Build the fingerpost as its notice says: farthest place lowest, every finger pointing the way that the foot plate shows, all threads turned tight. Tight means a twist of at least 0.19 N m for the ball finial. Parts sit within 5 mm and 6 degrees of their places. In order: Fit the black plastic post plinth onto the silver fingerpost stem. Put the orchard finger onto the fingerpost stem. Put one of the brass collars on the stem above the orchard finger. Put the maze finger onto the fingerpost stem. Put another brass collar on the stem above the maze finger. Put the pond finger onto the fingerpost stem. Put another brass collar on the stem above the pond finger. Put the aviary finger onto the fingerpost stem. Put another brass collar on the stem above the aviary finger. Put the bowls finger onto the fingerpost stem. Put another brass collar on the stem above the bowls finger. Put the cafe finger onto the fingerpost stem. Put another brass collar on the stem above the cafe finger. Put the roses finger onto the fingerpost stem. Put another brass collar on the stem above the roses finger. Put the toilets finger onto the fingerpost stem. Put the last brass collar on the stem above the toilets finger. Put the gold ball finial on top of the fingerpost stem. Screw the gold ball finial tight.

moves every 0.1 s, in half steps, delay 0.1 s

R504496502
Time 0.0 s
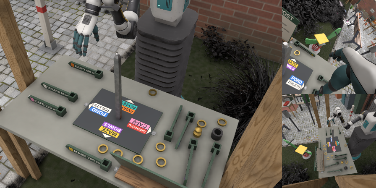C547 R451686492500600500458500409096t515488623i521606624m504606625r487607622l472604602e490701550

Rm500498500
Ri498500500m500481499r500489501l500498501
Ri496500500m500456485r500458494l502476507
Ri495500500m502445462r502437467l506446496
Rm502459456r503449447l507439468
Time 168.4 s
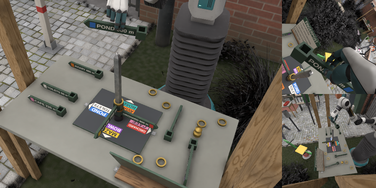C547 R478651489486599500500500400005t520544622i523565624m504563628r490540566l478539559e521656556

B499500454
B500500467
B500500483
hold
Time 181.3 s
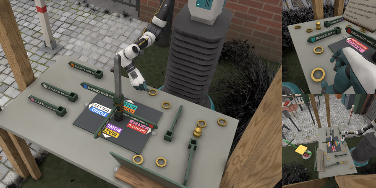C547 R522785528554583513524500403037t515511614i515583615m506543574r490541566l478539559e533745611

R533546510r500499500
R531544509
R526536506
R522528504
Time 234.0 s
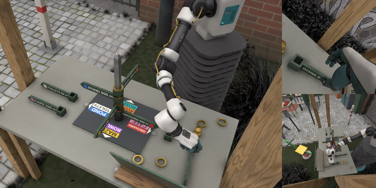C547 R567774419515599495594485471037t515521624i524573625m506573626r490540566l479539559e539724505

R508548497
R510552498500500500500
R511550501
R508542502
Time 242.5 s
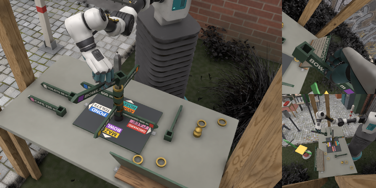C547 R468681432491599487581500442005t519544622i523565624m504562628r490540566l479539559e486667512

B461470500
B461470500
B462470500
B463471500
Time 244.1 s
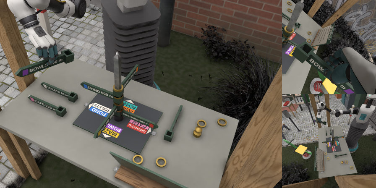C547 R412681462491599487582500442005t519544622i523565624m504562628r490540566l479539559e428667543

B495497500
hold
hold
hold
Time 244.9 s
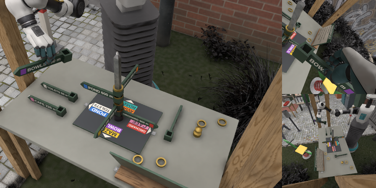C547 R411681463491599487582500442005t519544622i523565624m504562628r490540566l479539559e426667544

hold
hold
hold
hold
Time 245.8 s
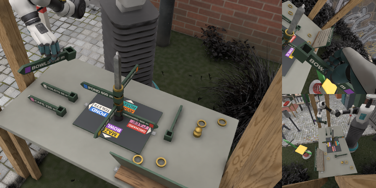C547 R420676463493599485583498445005t519544622i523565624m504562628r490540566l479539559e430669543

R601474499497488492500
R604472498497484492500
R602466497496482489500
R603462500497482487500
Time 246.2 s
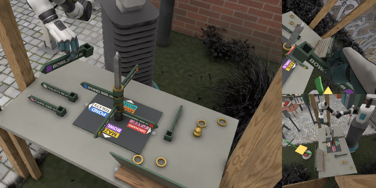C547 R440672461500599483588492453005t519544622i523565624m504562628r490540566l479539559e439668541

R599460503496482489500
R597464508496484489500
R592472512496486491500
R574490512497490492500
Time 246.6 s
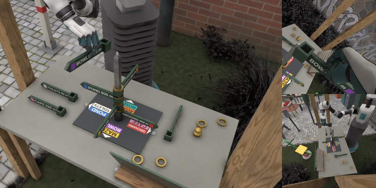C547 R461665461510598482592484464005t519544622i523565624m504562628r490540566l479539559e448665540

R554504509498494495500
R528506507
R509498504499498497500
hold
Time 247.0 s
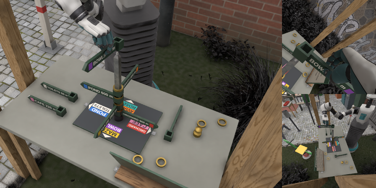C547 R470666462513597481593481468005t519544622i523565624m504562628r490540566l479539559e450669540

R499492506
hold
hold
R503506504498498504500
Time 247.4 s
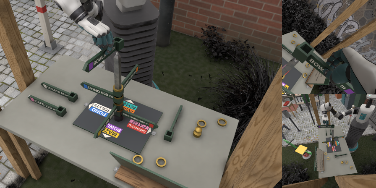C547 R470666462514597481593481469005t519544622i523565624m504562628r490540566l479539559e450669540

R505520503498494508500
R505528503
R504526504500496504500
R502526505
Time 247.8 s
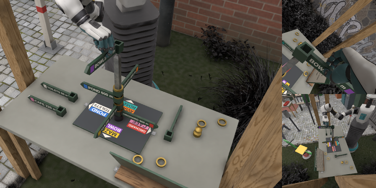C547 R471671461511598481594484471005t519544622i523565624m504562628r490540566l479539559e451672540

R502526505
R500528504
R500526504
R500526504
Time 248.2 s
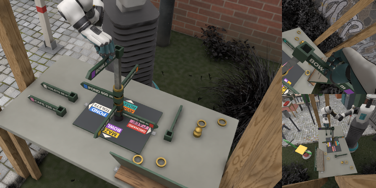C547 R471678461510598481595485472005t519544622i523565624m504562628r490540566l479539559e449678540

R502528505
R502528505
R502526505497500501500
R503528508
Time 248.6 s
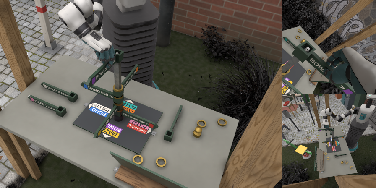C547 R470684461510598481595485472005t519544622i522565624m504562628r490540566l479539559e448684541

R504528509497500501500
R504528509
R504528509
R504516509499498502500
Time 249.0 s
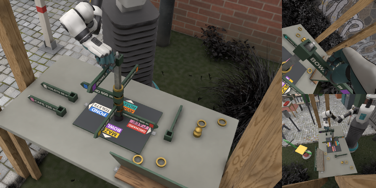C547 R470691461510597479595485472005t519544622i522565624m504563628r490540566l479539559e446690542

hold
hold
hold
hold
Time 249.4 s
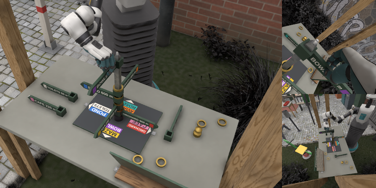C547 R470693461509597479595485472005t519544622i522565624m504563628r490540566l479539559e446691542

R504502509
R503510508
R503524508
R504532506
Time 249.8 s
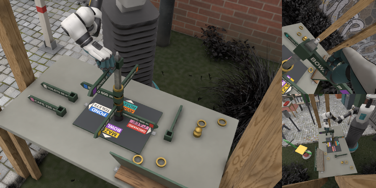C547 R470695461509597479595485472005t519544622i522565624m504563628r490540566l479539559e445693543

R504542506
R504544506
R504546506
R504546506
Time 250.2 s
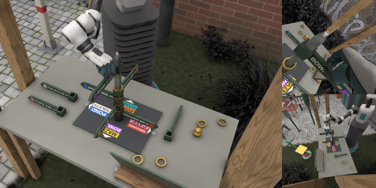C547 R470704461509597479595485472005t519544622i522565624m504563628r490540566l479539559e444699545

R504544506
R504544506
R504544506
R504544506
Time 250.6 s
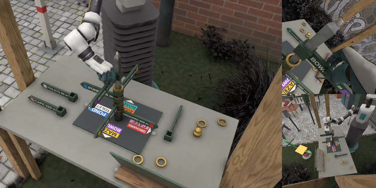C547 R470714461509597479595485472005t519544622i522565624m504563628r490540566l479539559e442704547

R502546505501500498500
R502546505504500497500
R502542505505500498500
R502534505505500498500
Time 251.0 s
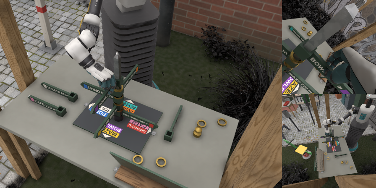C547 R470724461510598481595484472005t519544622i522565624m504563628r490540566l479539559e442707549

R502520505
R502506505503498499500
hold
hold
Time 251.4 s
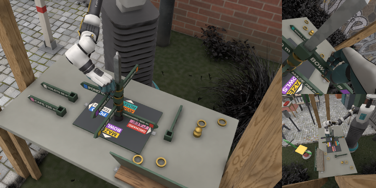C547 R470728461511598483595484471005t519544622i522565624m504563628r490540566l479539559e442707549

R504498506500500500500
hold
hold
Rt501514494i500492498m500494498
R504496506t500499500i500499500m500499500
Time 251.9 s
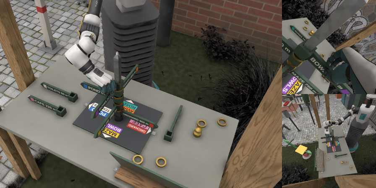C547 R470728461511598483594484471005t519544622i522565624m504563628r490540566l479539559e442707549

R504494506t500498500i500502500m500502500
R503490508t500496500i500504500m500504499
R502472510t499486500i500512500m500513498
R498452508t498476501i501516501m501514498
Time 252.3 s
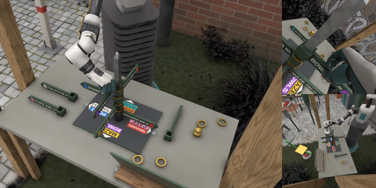C547 R470727462511598483595484471013t518540623i522569624m504566628r490540566l479539559e442707549

R487424503502504501500t497481501i501510501m502509498
R473408500505510503500i501501501m502502499
R446404496512520504500i500494500
R423414493518528504500
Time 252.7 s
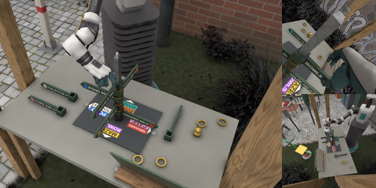C547 R467712462510598485593486467044t516519624i524580626m506577626r490540566l479539559e441699546

R408422492523532503500
R404428495524532501500m501499499
R407432503522532500500
R414438511521530499500
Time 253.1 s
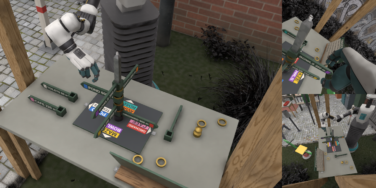C547 R448698460507600499584494446042t515518624i523576625m506575625r490540566l479539559e438681542

R429448516519524498500
R446462518514516498500
R472478515507508499500
hold
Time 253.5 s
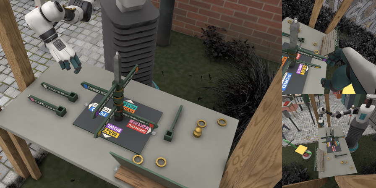C547 R434689463510599510574500433042t515518624i523575625m507575625r490540566l479539559e435668542

hold
R502496505500500500500
hold
hold
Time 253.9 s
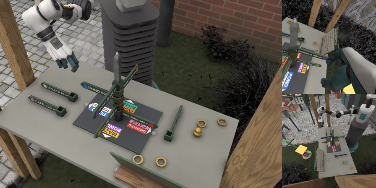C547 R434688463510599511574500433042t515518624i523575625m507575625r490540566l479539559e435668542

hold
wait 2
R503498508
hold
hold
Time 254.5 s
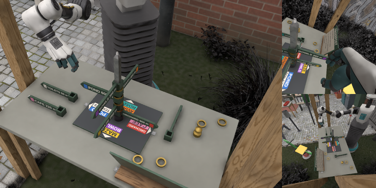C547 R434689463510599511574500433042t515518624i523575625m507575625r490540566l479539559e435669542

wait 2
Rt500497501i500504501m499496498
Rt499488502i497514502m498481487
Rt499478501i495524500m499473471
Rt500476499i494523498m500475457
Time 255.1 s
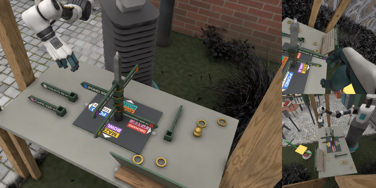C547 R434688463510599511574500433048t515511626i522585627m505562617r490540566l479539559e434669542

Rt501481497i495516496
hold
Rt500496499i498502499m501499494
Rm501500495
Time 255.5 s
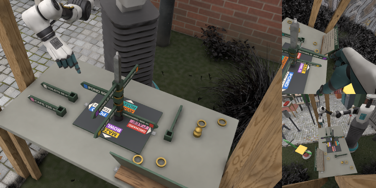C547 R434688463510599511574500433070t515488623i516602625m506543578r490540566l479539559e434669542

hold
B502502500
B507505500
B512509500
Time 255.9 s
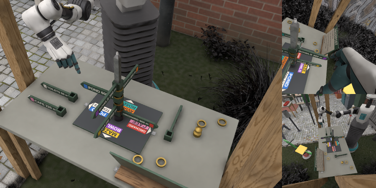C547 R434688463510599510574500433071t515488623i515604624m507543574r490540566l479539559e436669541

B517513500
B521517500
B526520500
B530524501
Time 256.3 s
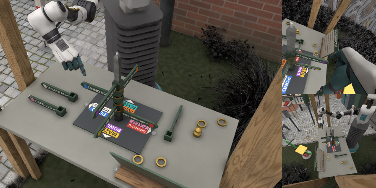C547 R443688458510599510574500433071t515488623i515604624m507543574r490540566l479539559e446669536

B534526501
B537529500
B541531500
B543534501
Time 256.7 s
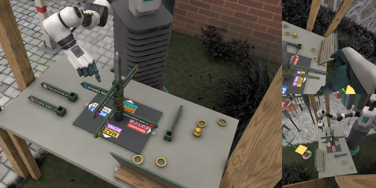C547 R460689449510599511574500433071t515488623i515604624m507543574r490540566l479539559e463669526

B545535501
B546536500
B549538500
B549538501
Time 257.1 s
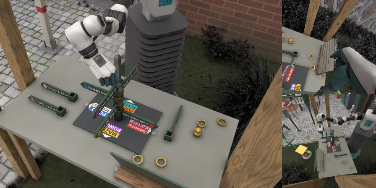C547 R479688438510599511574500433071t515488623i515604624m507543574r490540566l479539559e480669517

B549538501
B550539500
B549538500
B547537501
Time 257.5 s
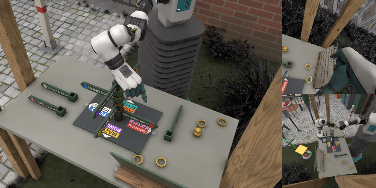C547 R506688424510599511574500433071t515488623i515604624m507543574r490540566l479539559e510669501

B545535501
B544534500
B542532500
B538530501
